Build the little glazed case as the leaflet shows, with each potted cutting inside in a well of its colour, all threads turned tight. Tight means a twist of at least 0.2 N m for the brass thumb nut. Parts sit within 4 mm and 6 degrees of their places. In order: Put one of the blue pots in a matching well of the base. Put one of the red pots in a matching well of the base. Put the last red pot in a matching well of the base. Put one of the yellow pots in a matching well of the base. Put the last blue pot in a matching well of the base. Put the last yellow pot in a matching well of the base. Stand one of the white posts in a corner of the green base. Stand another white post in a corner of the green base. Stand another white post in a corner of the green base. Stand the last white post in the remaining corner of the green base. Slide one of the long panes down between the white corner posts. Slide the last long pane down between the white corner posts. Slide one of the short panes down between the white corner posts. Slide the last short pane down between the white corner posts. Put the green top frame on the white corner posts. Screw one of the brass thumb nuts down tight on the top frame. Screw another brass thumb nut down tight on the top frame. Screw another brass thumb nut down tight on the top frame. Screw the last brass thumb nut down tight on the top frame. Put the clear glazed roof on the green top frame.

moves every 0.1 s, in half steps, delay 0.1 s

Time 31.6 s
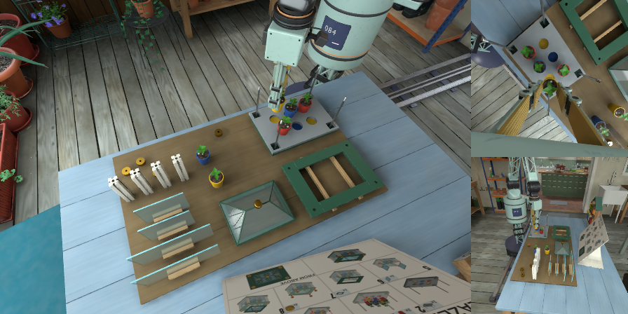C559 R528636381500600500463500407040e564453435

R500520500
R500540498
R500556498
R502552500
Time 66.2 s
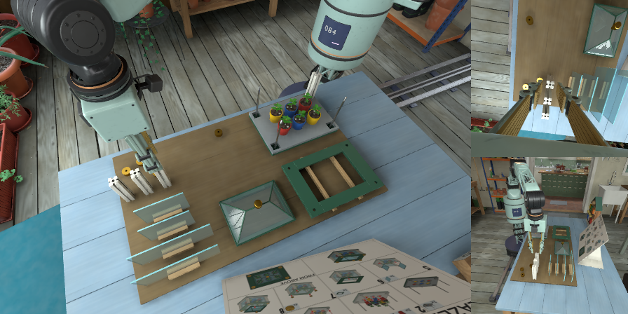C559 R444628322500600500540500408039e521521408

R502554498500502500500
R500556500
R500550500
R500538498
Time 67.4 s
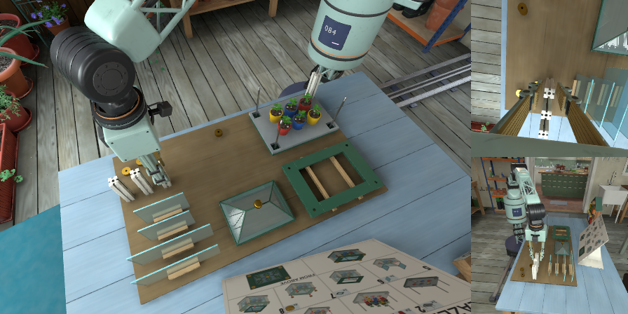C559 R445645322500600500539500408038e520527407

hold
hold
hold
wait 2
R500476500
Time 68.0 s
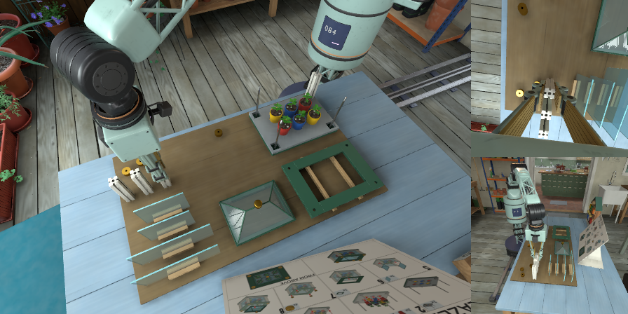C559 R445645322500600500539500408023e520527407

R502448500
R512408504
R523390508
R542380517
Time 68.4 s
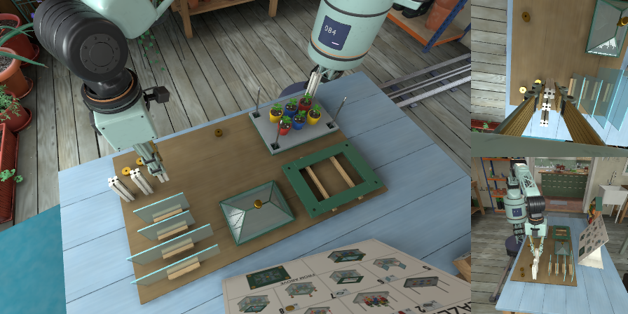C559 R447629323500600499539500408023e523516409

R559386524
R576402529
R588418533502500498500
R599436537
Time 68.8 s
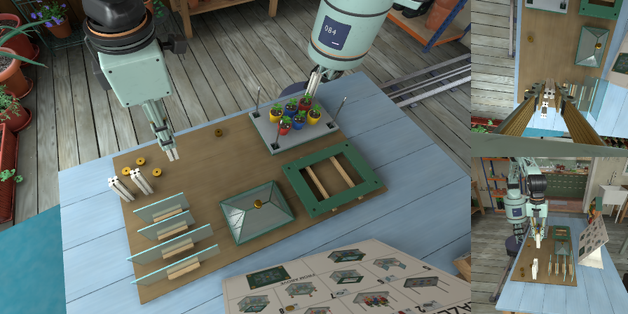C559 R462608328499600499539499408023e535489417

R611446542
R620458546
R624468547
R626478545
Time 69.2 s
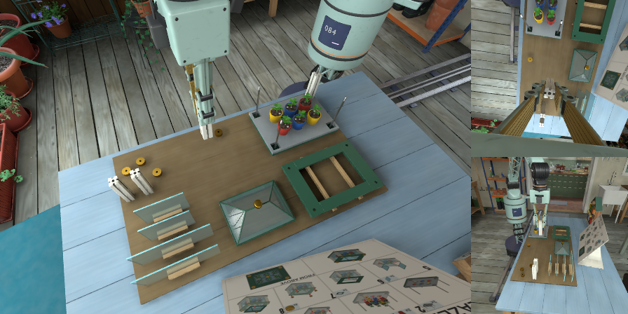C559 R486598338498600498539499408023e552466426

R626484547
R626486547
R626486547
R626486547
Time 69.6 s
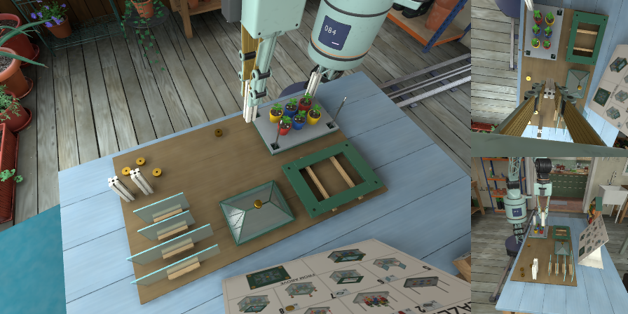C559 R512595348498600498539499408023e568451435

R626488547
R626488547
R626488547
R626488547
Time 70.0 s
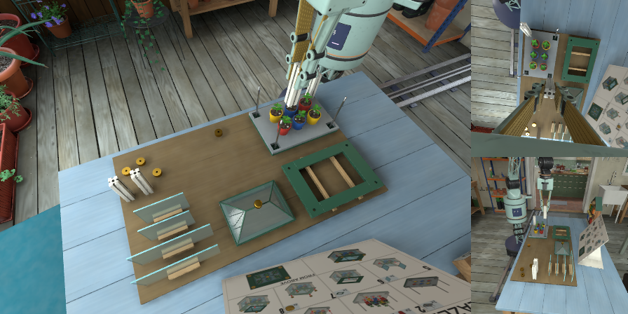C559 R538592358498600499539500408023e583439445

R628492547
R626498547
R622502544
R605512540
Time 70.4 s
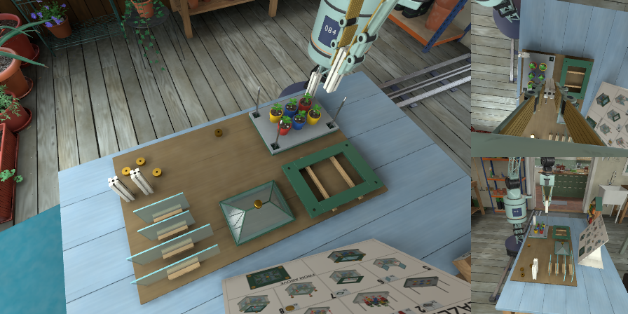C559 R565592368498600499539500408023e598431454

R582520530
R548532516
R521536506
R504538501
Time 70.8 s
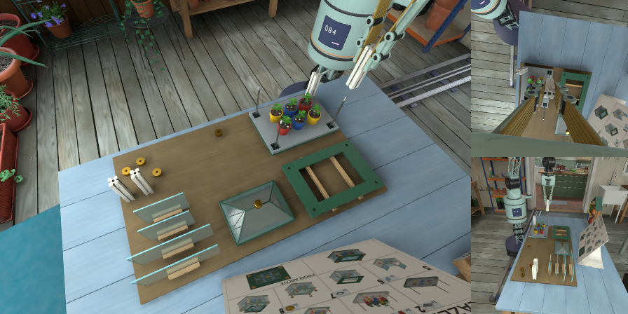C559 R577597373499600500539500408023e602430454

R500536500
R500522500
R500508500
hold
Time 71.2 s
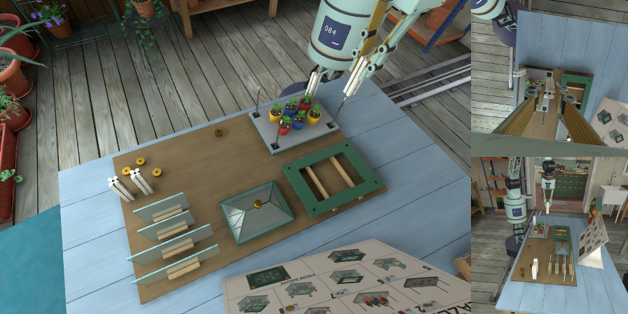C559 R576602373500600500539500408023e600432451

hold
hold
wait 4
R502508500
R502516502
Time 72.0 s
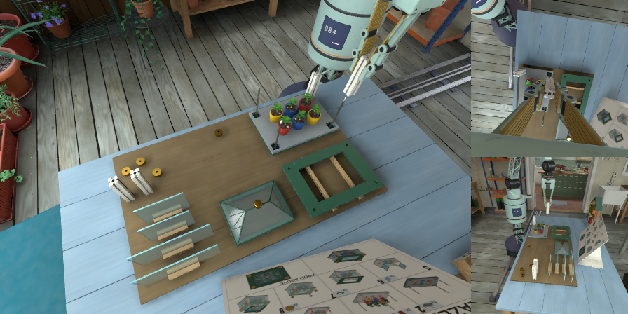C559 R577602373500600500539500408023e600432451

R502520502
R500520502
R500520500
R500526500
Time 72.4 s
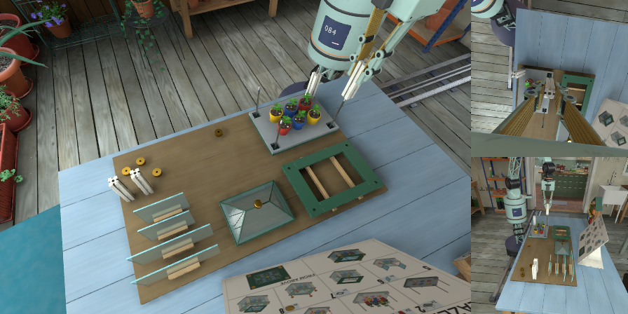C559 R577607373500600500539500408023e600434448

R500542502
R500562500
R500580500
R500590500
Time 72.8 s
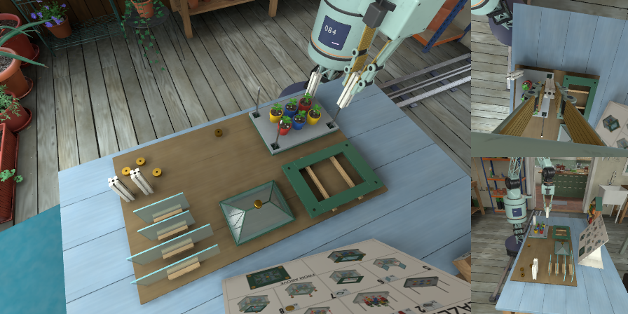C559 R577619373500600501539501408023e597439439

R502592500498498500500
R502586500
R502566500
R502544500
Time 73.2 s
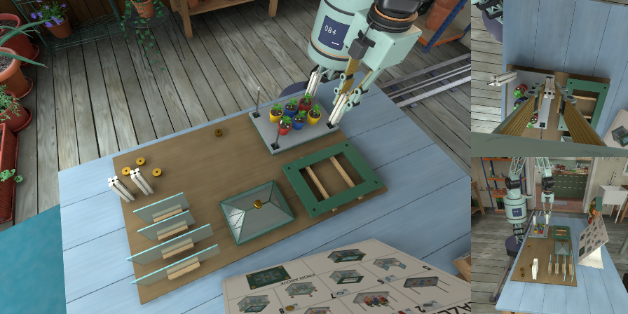C559 R576637373500600499540499408023e593448427

R502530500
R502522500
hold
R502502500
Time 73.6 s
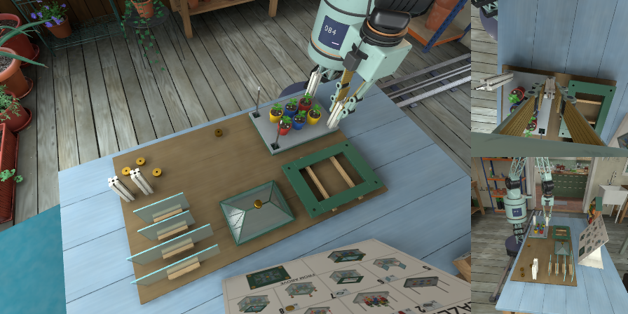C559 R577642373500600500540500408023e592451423

hold
hold
R500500500
hold
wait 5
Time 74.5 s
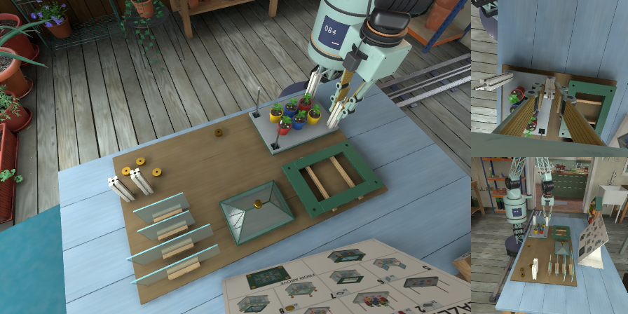C559 R577642373500600500540500408023e592451423

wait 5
R500500500500500500516
hold
hold
hold
hold
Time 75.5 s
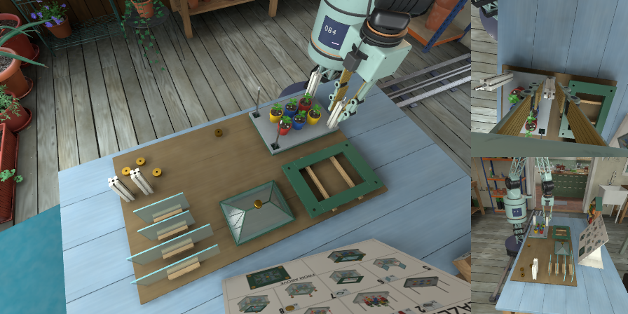C559 R577642373500600500540500408039e592451423

hold
R500498500
R500478500
R500454500
R494428499
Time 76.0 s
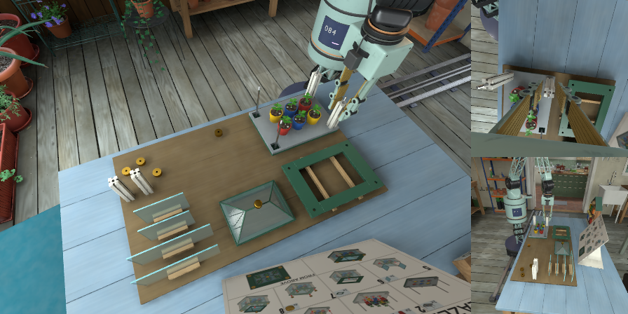C559 R577637373500600500540500408039e593448427

R483416493
R458426485
R431448475
R403476464
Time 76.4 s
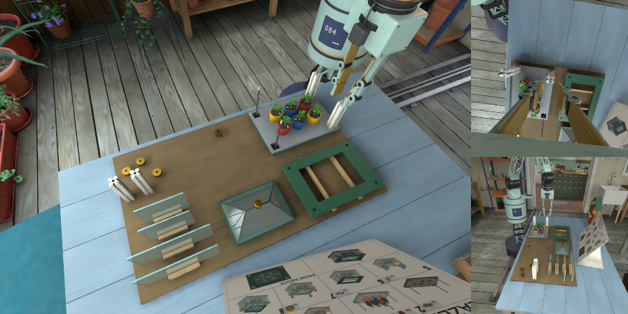C559 R569622370500600499540499408039e592442436

R383490459
R374500455
R372502453
R374500455
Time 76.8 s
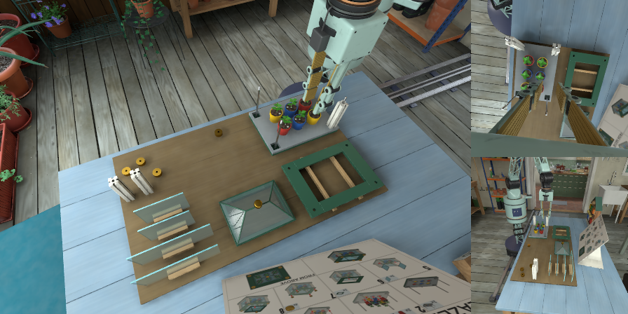C559 R544621361502600500540500408039e578449432

R374500455
R374502455
R376502453
R374502455
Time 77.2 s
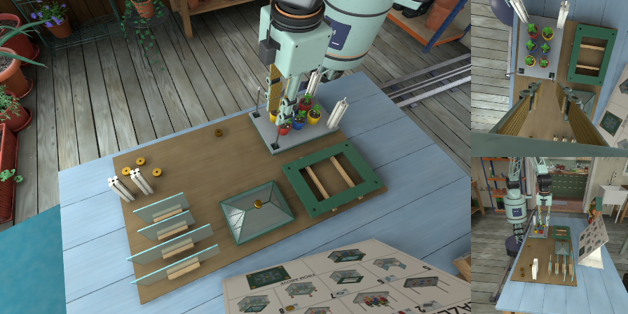C559 R518620351502600501540500408039e563459427

R374502455
R374502455
R374502453
R374502453
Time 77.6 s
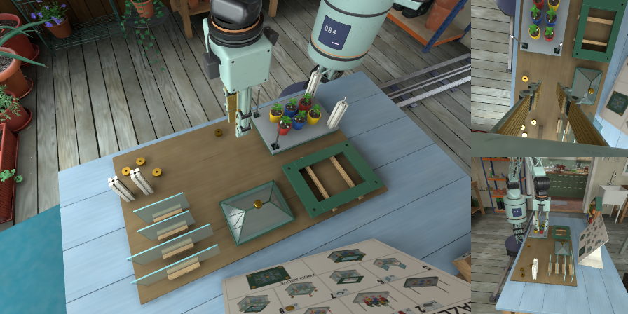C559 R492620341502600501540500408039e549473421

R376504453497502506500
R391516460
R414530468
R445540479
